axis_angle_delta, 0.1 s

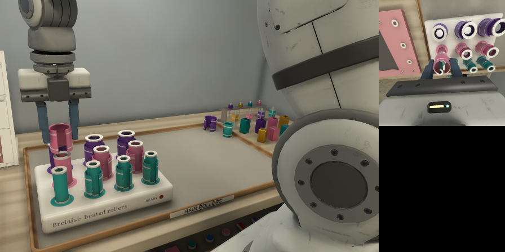R 508 119 155, 1 0 -100, -20 -98 0, 38. Camera -19 276 376, 69 -63 -35, -66 -75 7

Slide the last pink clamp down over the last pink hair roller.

position: 0.2 -0.1 -1.2; gripper: 3.0
